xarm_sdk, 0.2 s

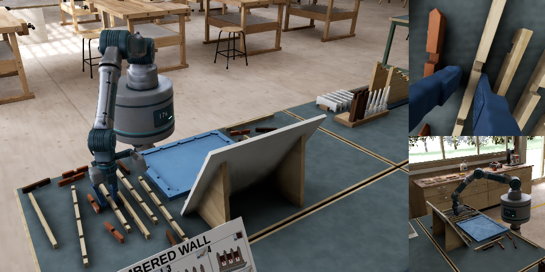R 395 -573 4, 1 1 -100, 40 92 1, 24. Base. Camera 1260 -1241 825, -50 72 -47, 82 57 0
arm.set_servo_cartesian([394.6, -572.5, 3.9, 179.2, 0.3, 156.5])
arm.set_gripper_position(223)
base.move(0.0, 0.0, 0.0)

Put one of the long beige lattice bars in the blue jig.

arm.set_servo_cartesian([394.3, -572.5, 3.2, 179.2, 0.4, 156.5])
arm.set_gripper_position(8)
